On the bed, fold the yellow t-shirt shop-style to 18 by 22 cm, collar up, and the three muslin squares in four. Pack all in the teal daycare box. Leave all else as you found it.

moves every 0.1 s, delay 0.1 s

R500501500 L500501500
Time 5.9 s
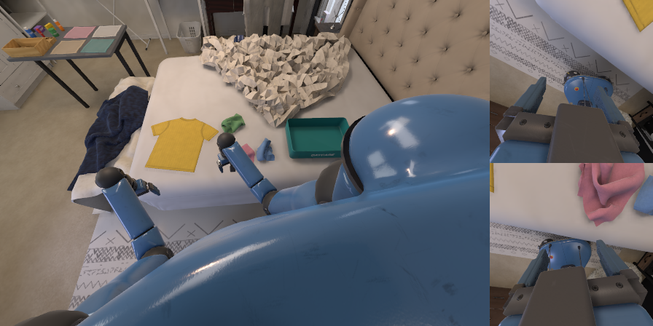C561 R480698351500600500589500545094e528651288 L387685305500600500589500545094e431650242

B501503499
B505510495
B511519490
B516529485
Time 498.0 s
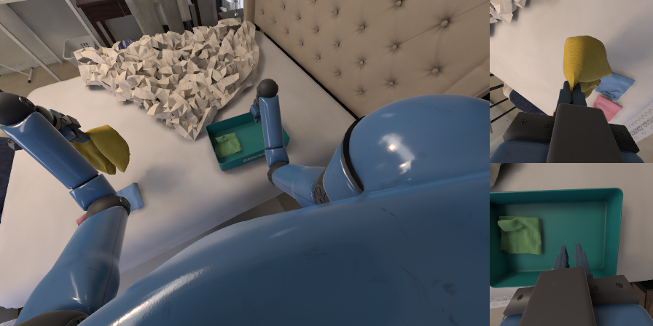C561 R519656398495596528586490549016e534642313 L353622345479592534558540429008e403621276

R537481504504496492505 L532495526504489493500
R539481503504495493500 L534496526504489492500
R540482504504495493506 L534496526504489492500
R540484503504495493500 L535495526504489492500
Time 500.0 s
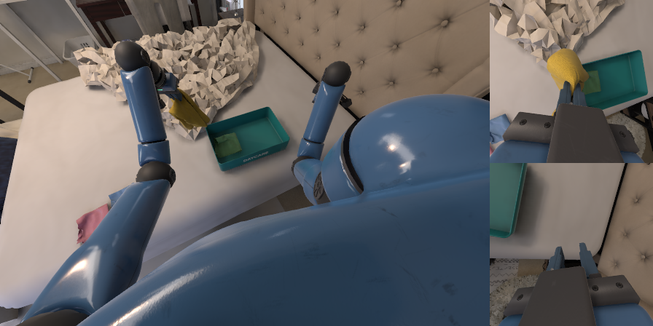C561 R585631398521587545553451569032e556638318 L436614387511589544599489496007e436611298

R513498498500498498503 L543500509502493489500
R513498498499498498500 L543500508501493488500
R512499498499498498500 L543499507501493487500
R511499499500498498500 L543499506501494487500
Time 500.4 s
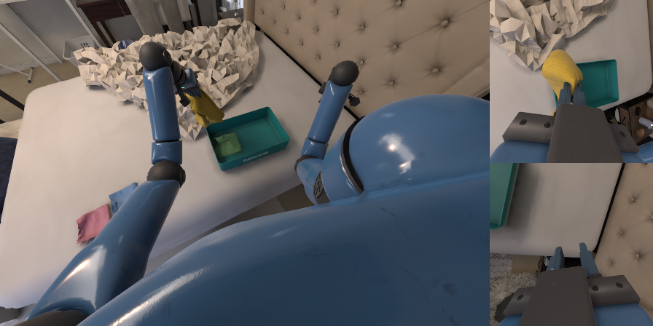C561 R591630398523586545550450571035e559638318 L455613391521586547596473506007e444611298

R510499499500498498500 L543500506501495488500
R508499498 L543500506502495488500
R508500498499499499500 L543500506502495487500
R507500499499499498503 L542500506501496487500
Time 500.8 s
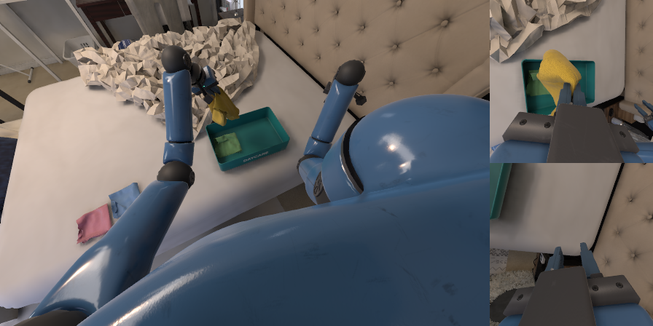C561 R596629397524586546546449572035e561637318 L474613394532580551589456514007e451612297

R505500499500499498500 L542500506501497488500
R503500499500499499500 L541500505501498489500
R503500499500499500500 L540501505500498489500
R502501499500499500500 L540500506501499488500
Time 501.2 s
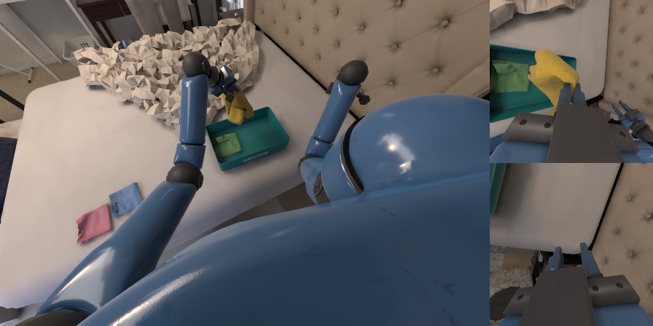C561 R598629397525586545544448573037e562637318 L493613396543573553578441517007e457612296

R502501499500499499500 L540500506501499488500
L540501505500499488500
R502501499500499500500 L539500505500499487500
R502501499499499500500 L538501505500499487500
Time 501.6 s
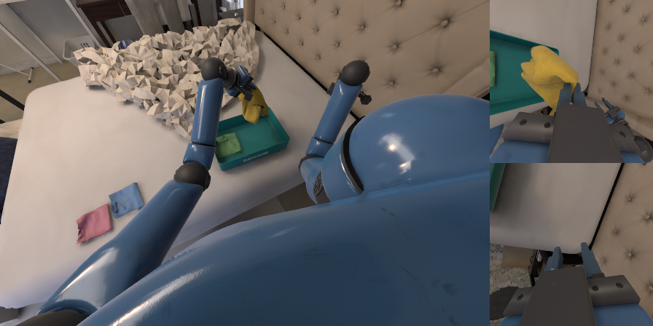C561 R599629396525585546543448574038e562637318 L510613399554564554566428519007e462611296

L538501505500499488500
L539500504501500488500
R501501499500499499500 L538500504501500487500
L537501504500500487500
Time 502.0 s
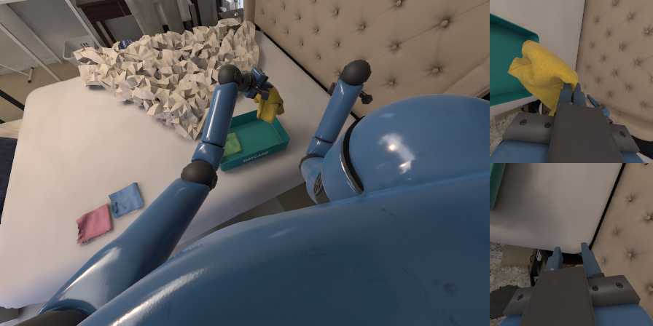C561 R599629396524586545542449575038e563636318 L528613401565553555552417520007e468609296

L536500504500501487500
R501501500 L533500504500501488500
L529501503500501490500
L521500502500501492500
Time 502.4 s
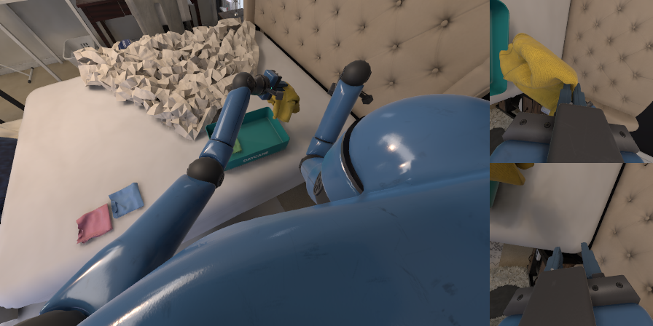C561 R600629396525586545541448575038e563637318 L543613403574540554536409520007e473604297

L512500501501500495500
hold
L501501500500500499500
hold
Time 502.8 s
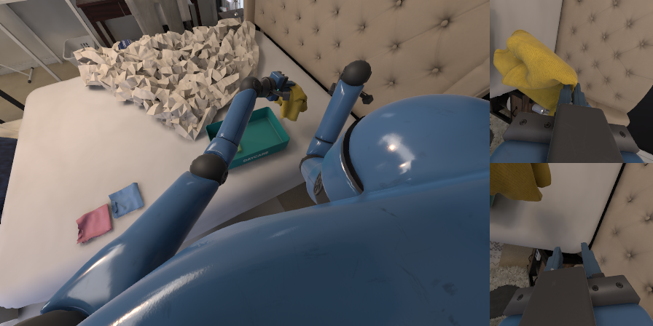C561 R600629396525586545541448575038e563637318 L550613403577534554529406519007e475602298

hold
hold
hold
L501501500
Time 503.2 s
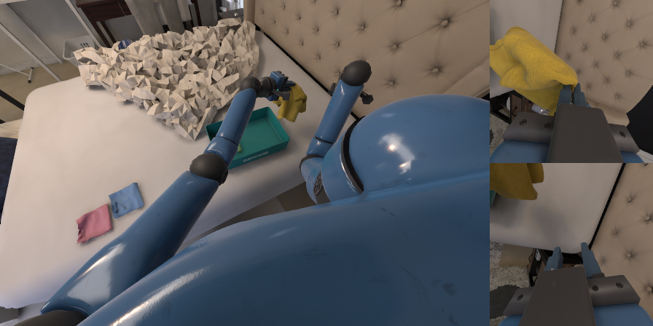C561 R600629396525586545541448575038e563637318 L550613403577534553528406519007e475601298

hold
L501500500
hold
hold
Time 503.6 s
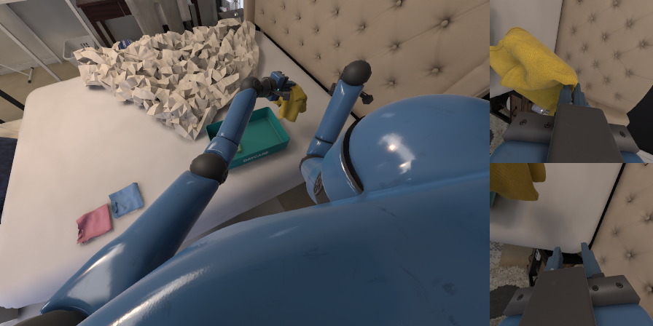C561 R600629396525586545541448575038e563637318 L550613403577534553528406519007e476601298

hold
hold
hold
hold
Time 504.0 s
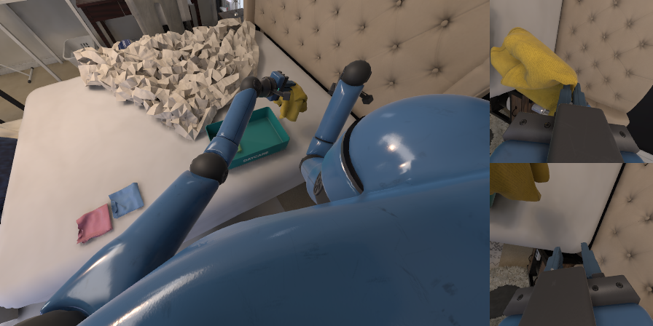C561 R600629396525586545541448575038e563637318 L550613403577534553528406519007e476601298

hold
hold
hold
hold
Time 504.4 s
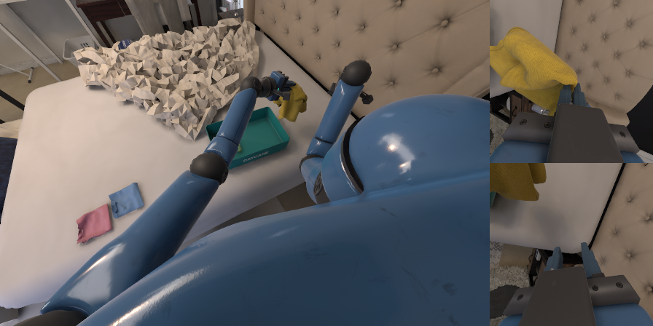C561 R600629396525586545541448575038e563637318 L550613403577534553528406519007e476601298

hold
hold
hold
hold
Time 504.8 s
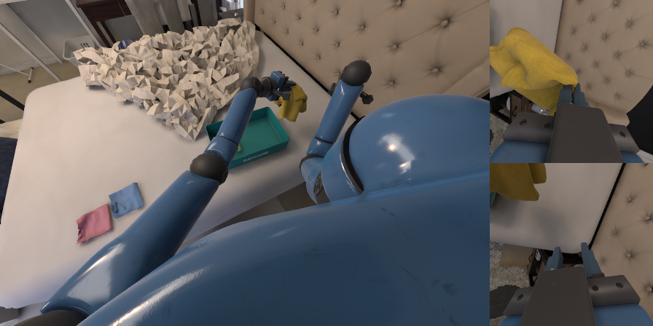C561 R600629396525586545541448575038e563637318 L550613403577534553528406519007e476601298

hold
hold
hold
hold
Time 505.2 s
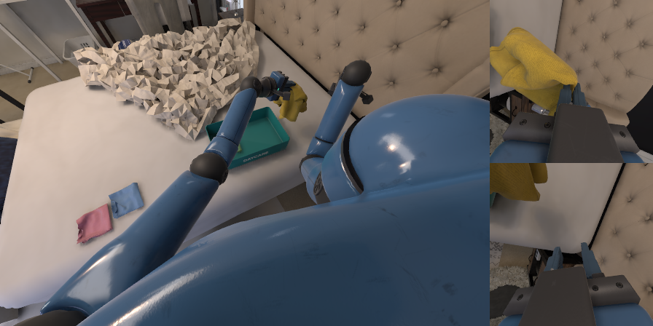C561 R600629396525586545541448575038e563637318 L550613403577534553528406519007e476601298

hold
hold
hold
hold
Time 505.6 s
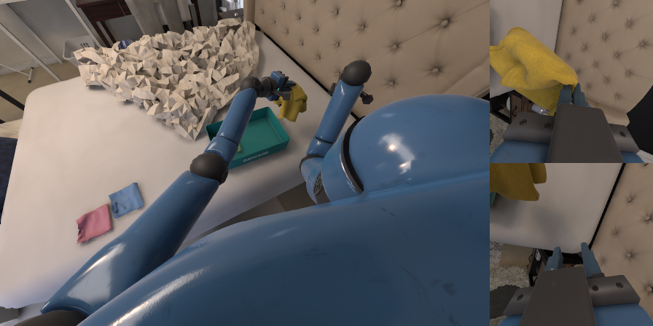C561 R600629396525586545541448575038e563637318 L550613403577534553528406519007e476601298

hold
hold
hold
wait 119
L499501499500501501500
